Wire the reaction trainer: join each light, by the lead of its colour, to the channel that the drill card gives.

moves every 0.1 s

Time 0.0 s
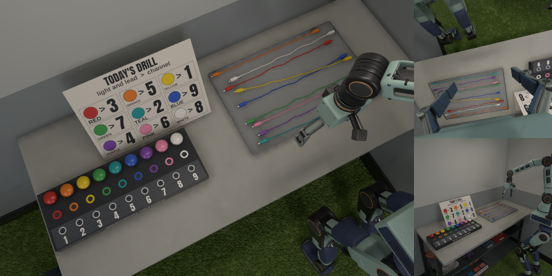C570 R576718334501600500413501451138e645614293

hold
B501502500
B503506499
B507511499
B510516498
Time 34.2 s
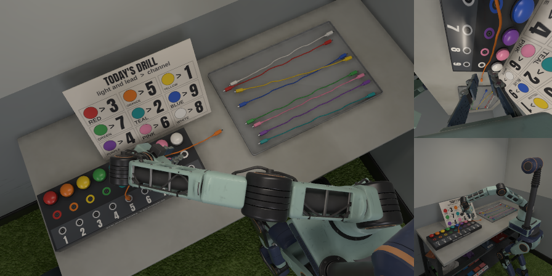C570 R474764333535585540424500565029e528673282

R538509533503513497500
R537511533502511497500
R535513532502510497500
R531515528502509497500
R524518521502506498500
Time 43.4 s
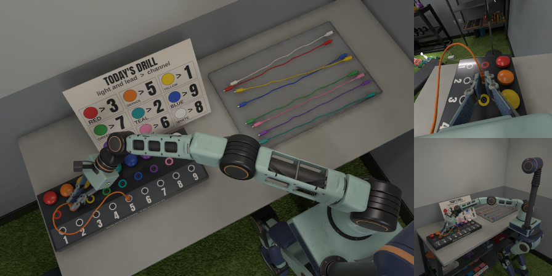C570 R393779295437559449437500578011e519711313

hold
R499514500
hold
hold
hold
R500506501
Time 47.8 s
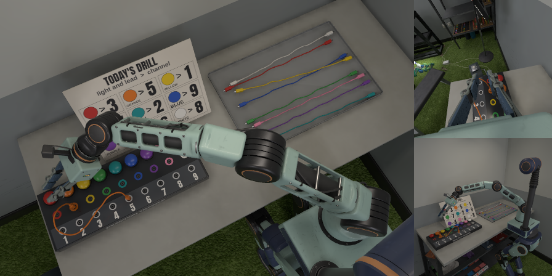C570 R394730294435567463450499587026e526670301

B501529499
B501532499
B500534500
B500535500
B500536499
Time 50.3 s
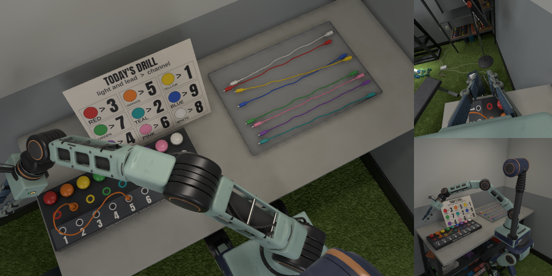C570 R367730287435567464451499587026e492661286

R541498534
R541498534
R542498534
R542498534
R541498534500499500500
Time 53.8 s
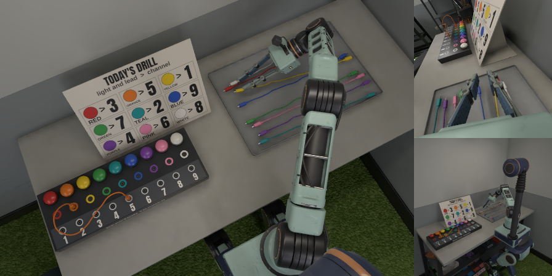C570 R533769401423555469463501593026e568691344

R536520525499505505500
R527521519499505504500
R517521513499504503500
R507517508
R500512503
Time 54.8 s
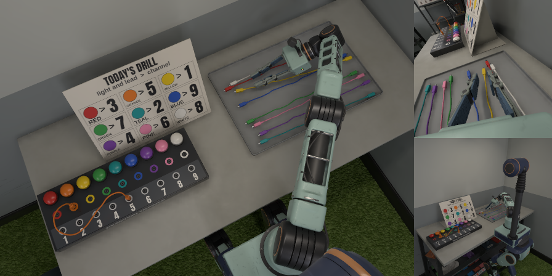C570 R543781409418550473468500595026e578720347

R489506497
R482509495500502500500
R477512494500503500500
R479512494
R484512495500501499500
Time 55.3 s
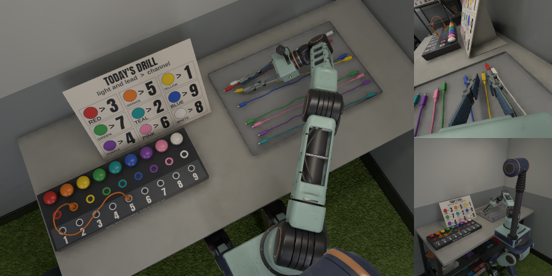C570 R533787406417550475472500596023e574710347

R490511497500501499500
R496508499
R499507500
R499506500
hold
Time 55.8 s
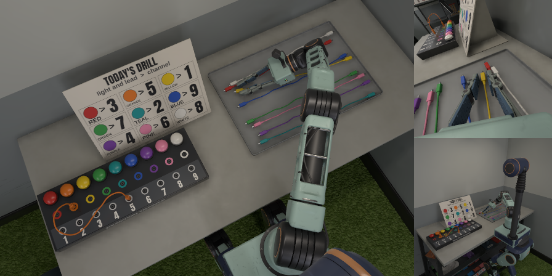C570 R531790405417550476472500596023e573711348

hold
R499502500500500500477
hold
hold
hold
hold
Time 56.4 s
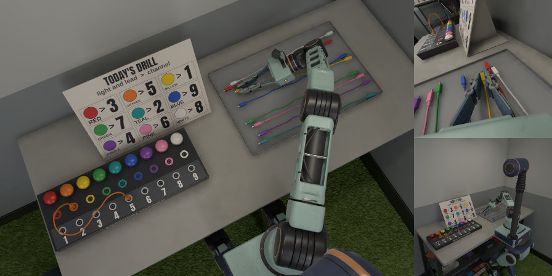C570 R531790405417550476472500596011e573711348

hold
hold
hold
R500498501
R499494500
R495486496501501499500
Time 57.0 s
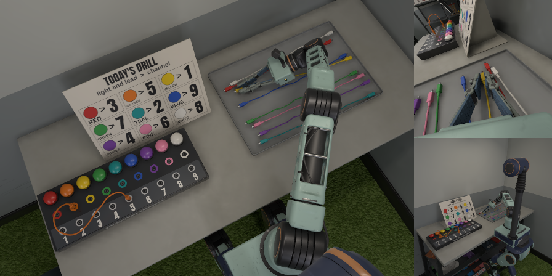C570 R531789405417550476472500596011e573709348

R490480491501501497500
R483475483501501495500e481449491
R476475476501500494500
R471475470501501492500
R469476468501501491500
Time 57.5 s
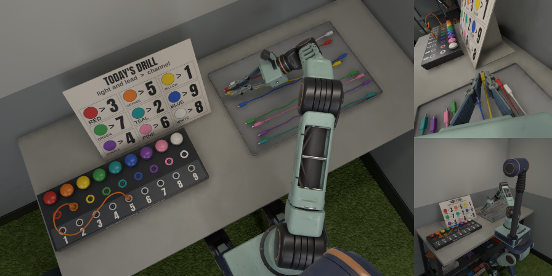C570 R520777394421558481476500597011e563681340

R468476467501501492500
R467476467501501492500
R467475467501501491500
R467475467501501491500
R468476468501502492500
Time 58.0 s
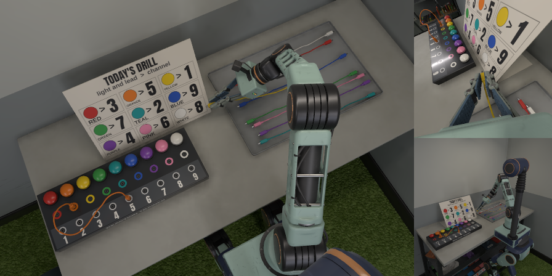C570 R503763375431571486479500598011e549655320

R468476467501502492500
R467476467501501492500
R467475467501501491500
R468476468501501491500
R468478469501500491500
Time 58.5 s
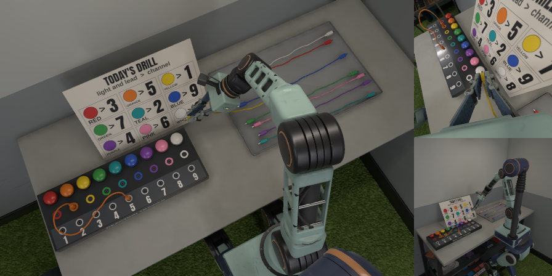C570 R485750357443582490482500598011e542640296

R469481470501498490500
R471485472501495489500
R471488474502492488500
R472491476503490487500
R474492477504490486500
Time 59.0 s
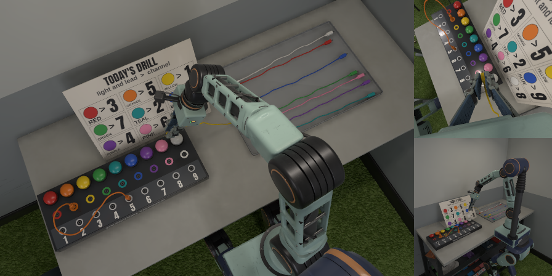C570 R470742342464593489471500596011e537636284

R474493477504490486500
R474493476505489486500
R474493477505489487500
R474492476506489487500
R474493476507489487500
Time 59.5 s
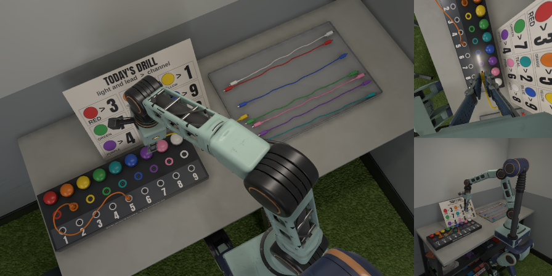C570 R456738329492600495452500588011e527638281

R474493477507489488500
R474493477507490488500
R474493477508490488500
R473492477509489488500
R474492477510489489500
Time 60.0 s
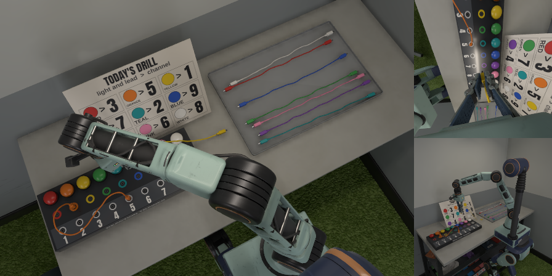C570 R442733316515598512435500576011e512644278

R475493478510489490500
R474493477510489490500
R473493477510489490500
R471494476509489492500
R469494475508488494500
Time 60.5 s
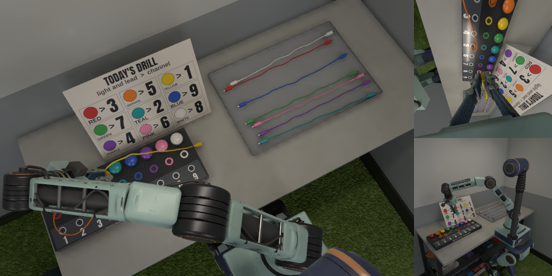C570 R427729303527590534421500561011e495654269

R465495474506487496500
R461495471503487498500
R459497470501487499500
R459500471500486500500
R462508474500486501500
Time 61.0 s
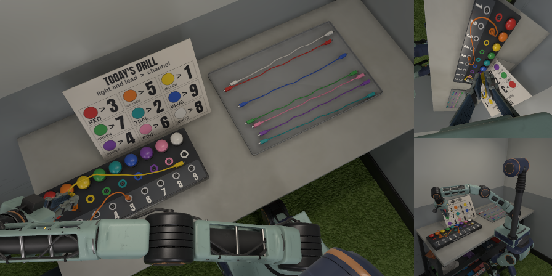C570 R406727287521587545408501540011e480670260

R467518477500487501500
R473530482500488501500
R477539484500489501500
R479544486500489501500
R480547486500489500500
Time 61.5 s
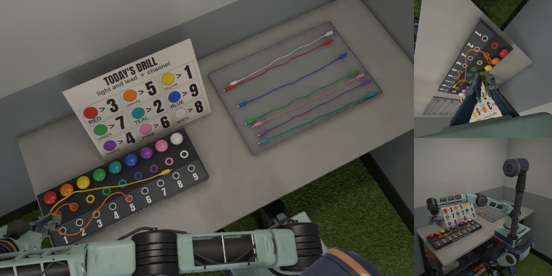C570 R392744276509587549402500519011e472683253

R481547488500490500500
R483546489500491501500
R487540491500492501500
R491532494499494501500
R495521497499497501500
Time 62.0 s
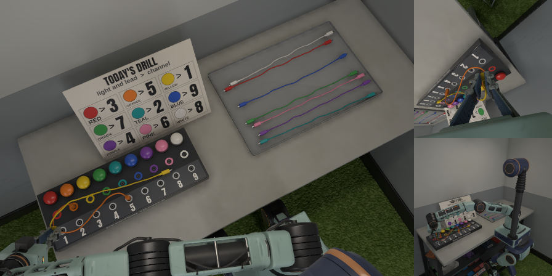C570 R384767270502587550400500503011e469694250

R498512499
R499505499
hold
hold
hold
R500505501
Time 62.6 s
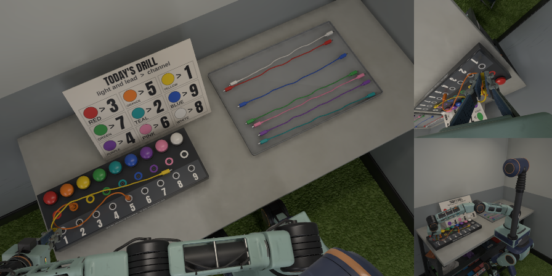C570 R384770270501587550400500502011e468695250

R500510502
R500514502
R499514502
R499513501
R500511500
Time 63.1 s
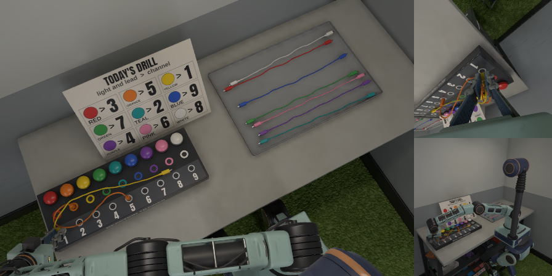C570 R383777271501587550400500502011e467698250

R500512499
R500515500
R500516500
R500515500
hold
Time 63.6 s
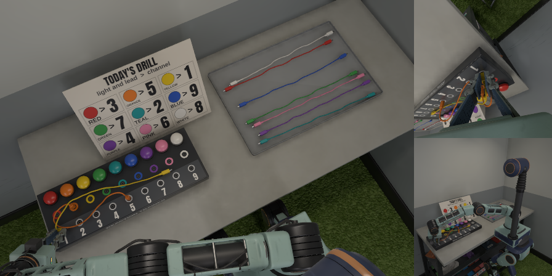C570 R383779271500586551400499502011e467699249

hold
R500507500
R500501500
R500500500
hold
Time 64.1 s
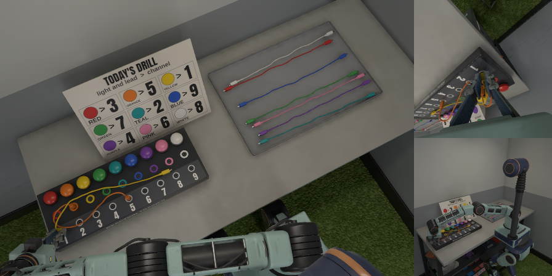C570 R383779271501587550400500502011e467699250

hold
R500500500500500500515
hold
hold
hold
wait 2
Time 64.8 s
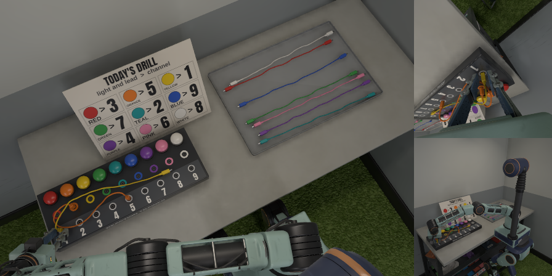C570 R383779271501587550400500502026e467698250

R500498499
R500495498
R500488495
R500481491
R500473489500500500503
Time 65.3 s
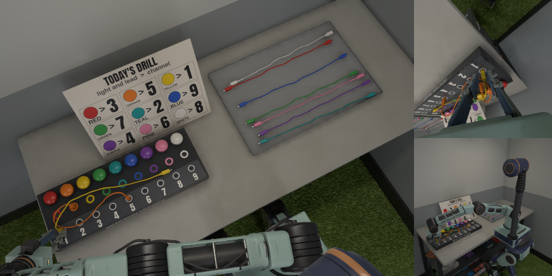C570 R383774269501587550400500502026e468697249

R501465489
R504459493500501499500
R509457498500503499500
R515457503500506500500
R522457507500509500500e511471508
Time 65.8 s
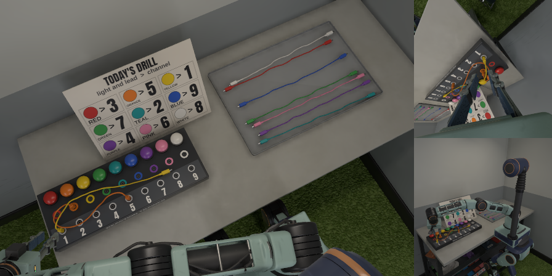C570 R387751266503587550400500507029e471688248

R527459510500511499500
R530459511500512499500
R532461512500513499500
R532467515500514500500
R533475521500515500500
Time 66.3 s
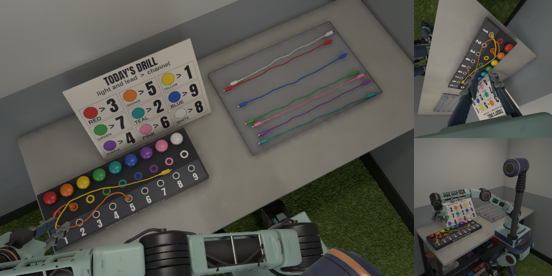C570 R403730273514587548404499529029e480670253

R537483526499516499500
R538490530499516499500
R538495532500517499500
R538499533500517499500
R537502534500517499500
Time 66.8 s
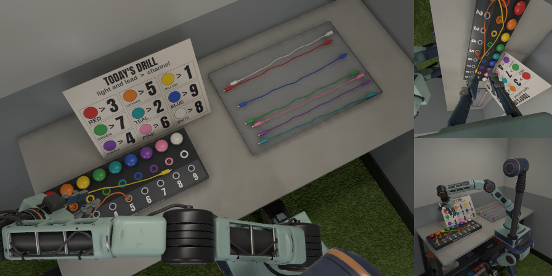C570 R423725289528587541418500557029e492657262

R536508533500517499500
R534516530500516500500
R532523528500515500500
R531528527500515499500
R529533527500514499500
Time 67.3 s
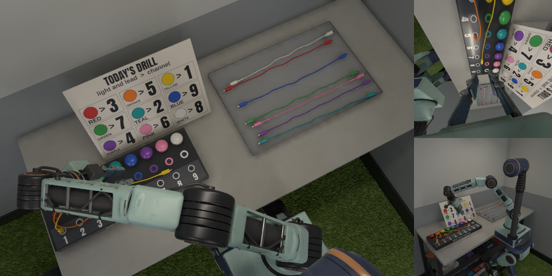C570 R442734307539587530439500579029e498652269

R527535524500513500500
R523535520500510500500e499503515
R517538515500507500500
R511540510500505500500
R506537505
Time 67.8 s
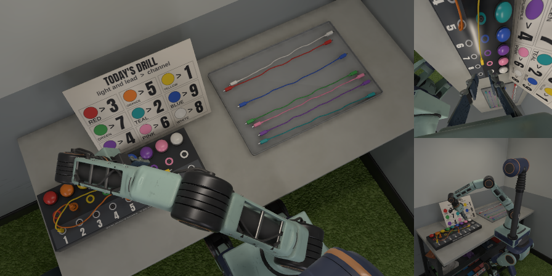C570 R453755317545587523454500589029e496654276

R502529502
R501520500
R500511500
hold
hold
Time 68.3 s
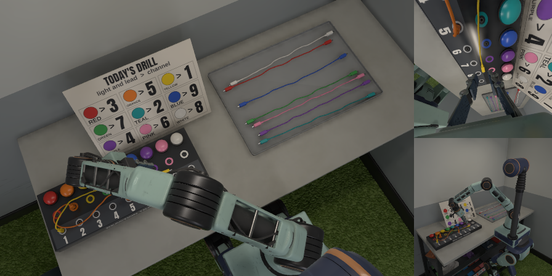C570 R454765317545587523454500589029e493657277

hold
R503505501500501500500
R507512503500502500500
R511519506500503500500
R512523508500504500500
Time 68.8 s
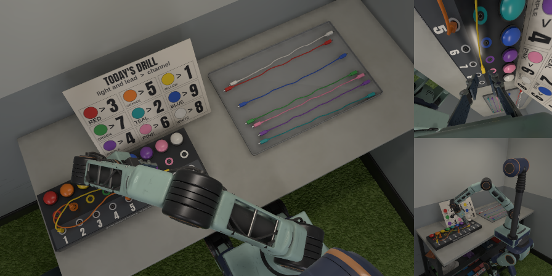C570 R456770319545587522456500590029e492658278

R511522507500503500500
R508518505500502500500
R505513502
R502511501
R501508500
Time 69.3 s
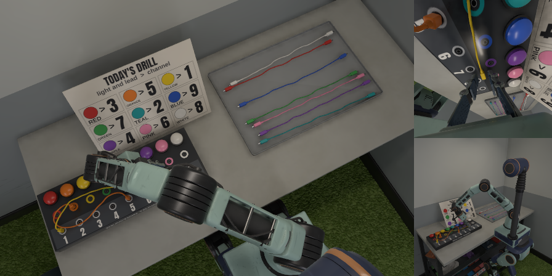C570 R460779321546586520460500591029e489662280

R500505500
R500503500
hold
R500503500500500500490
R500503500500500500490
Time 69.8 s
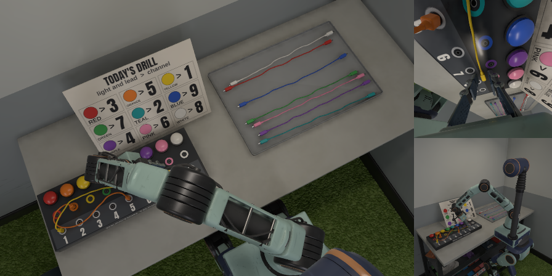C570 R460780321546586520460500591026e489662280

R500503500500500500490
R500503500500500500479
R500502500
hold
hold
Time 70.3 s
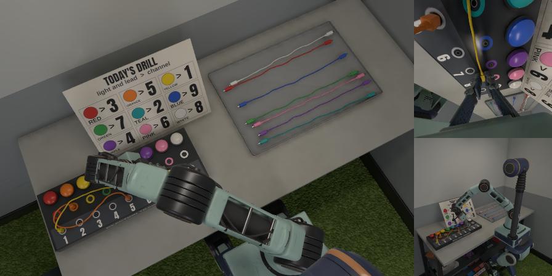C570 R460780321546586520460500591011e489662280

hold
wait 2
R500498500
R500493500
R499484501499499502500
R497475501498498504500
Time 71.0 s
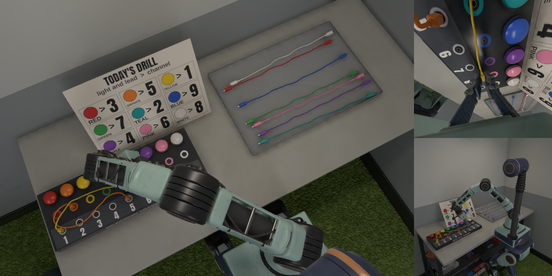C570 R460775321544588520459500591011e491660280

R493466501497497507500
R490460502496496509500
R487457503494494511500
R485455503493493514500
R484455503492493514500
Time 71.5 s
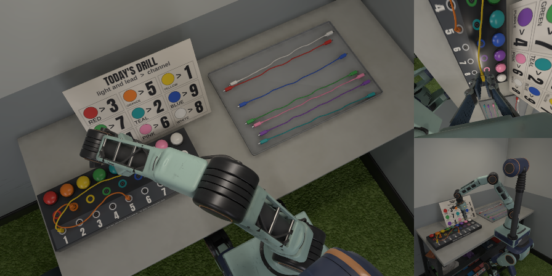C570 R453753322523596514449500586011e507647279

R482456502491493514500
R476460497491494514500
R470464492491495515500
R465469487490496515500
R461472484490496514500
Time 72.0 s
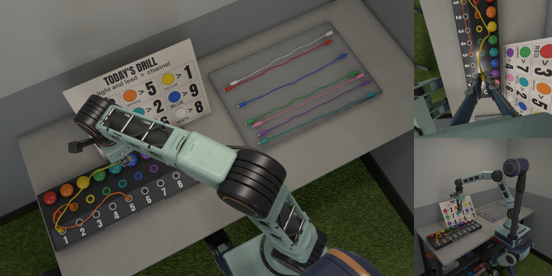C570 R438732318495600496441500581011e517642281

R459473482489496514500
R459474481489496515500
R458473481489496515500
R458473481489496515500
R458474481488496515500
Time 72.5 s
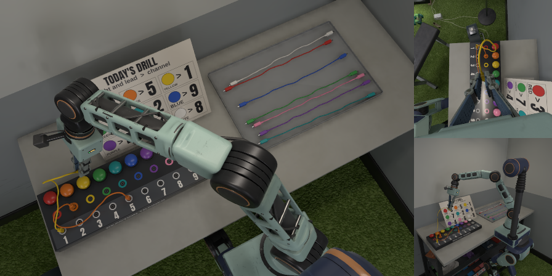C570 R415718307471592474434500575011e514645285

R460475482488496514500
R467483486488497514500
R476492492488497514500
R493507502488497513500
R506523510488497513500e515504526
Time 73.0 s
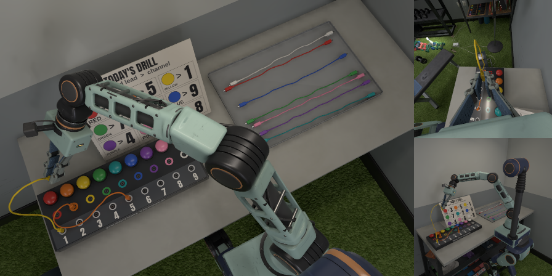C570 R403714302453574453429500571011e512649294

R517535516488497513500e518507531
R523540519489497511500
R522541517490498510500
R518542514491498508500
R512541509493498506500
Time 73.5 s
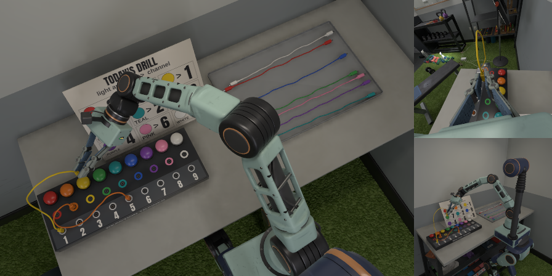C570 R413736311442553437426500568011e519656311

R506540504496499503500
R502540500
R499538499
R498538498
R498538497
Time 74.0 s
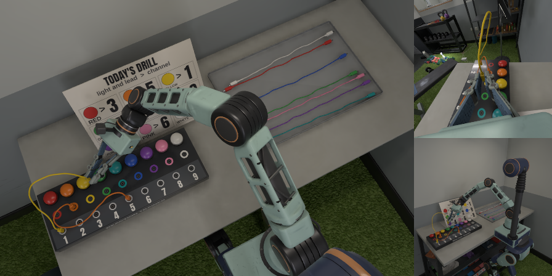C570 R413757311442550436426500567011e515667321

R498535497
R498529498
R498520499
R499512499
hold
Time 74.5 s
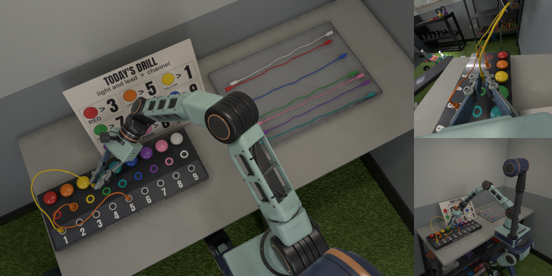C570 R412769310442550436426500567011e512675325

R500501500
hold
hold
R500500500
R500500500500500501500
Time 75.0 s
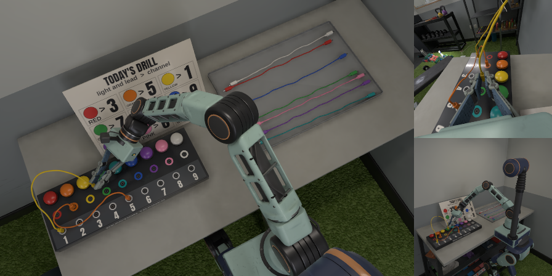C570 R412769310442550436426500567011e512675325

hold
R498502498
R495504494
R491508490
R487511486
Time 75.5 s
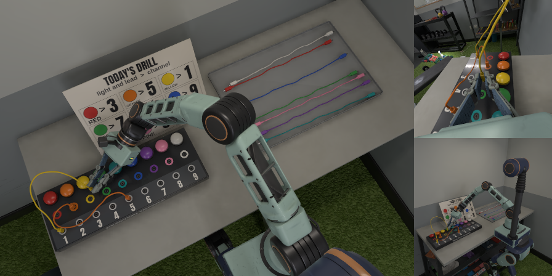C570 R409772307442550436426500567011e510677325

R486512486
R489509489
R493509493
R497510497
R500510499
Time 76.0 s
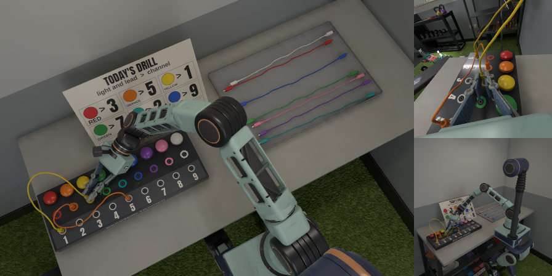C570 R405777302442550436426500567011e506681325

R501511500
R500513500
R500515500
R500516500
hold
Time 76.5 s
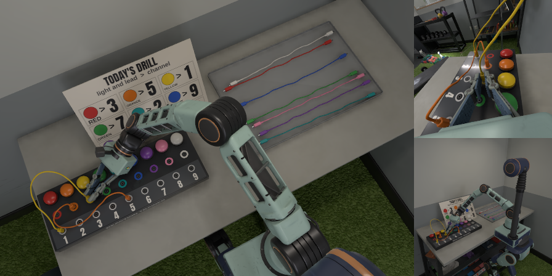C570 R405780302441548435426499567011e506684327

hold
R500506500
R500501500
R500500499
hold
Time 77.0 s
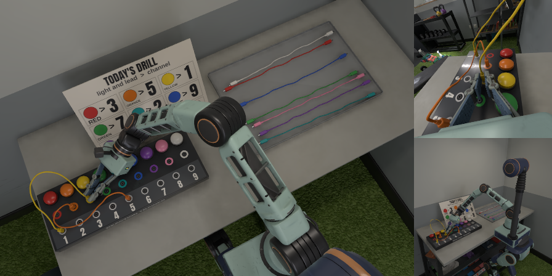C570 R405779302441550436426500567011e506683326

hold
R500500500500500499515
hold
hold
hold
